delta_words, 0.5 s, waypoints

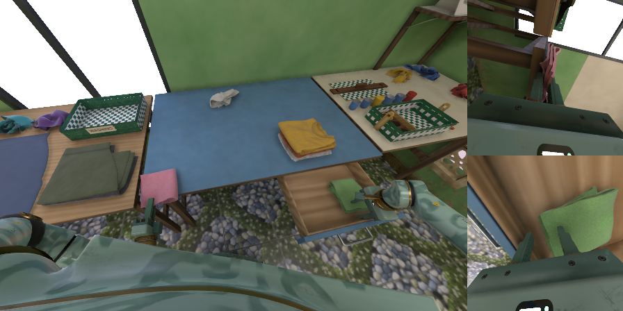R 503 638 190, -1 100 9, -7 -9 99, 48. L -308 581 198, -15 3 99, 0 -100 3, 10. Base. Head 9 54. Camera 1369, 0 81 58, 100 0 0

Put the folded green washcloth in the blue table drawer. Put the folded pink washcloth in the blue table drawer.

R left 1 up 63 away 8 tipaway 12 tipleft 1 close 21 L right 0 tipaway 0 close 5 B500500500
